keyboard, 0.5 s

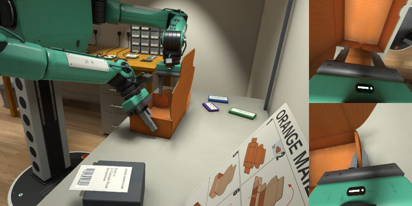R 9 375 685, 58 78 -22, -35 0 -94, 10. L 74 335 899, 1 100 -1, -93 1 36, 71. Base. Camera 1213, 1 39 92, 100 -3 0

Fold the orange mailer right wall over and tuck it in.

R> f23 x1 L> r16 z2
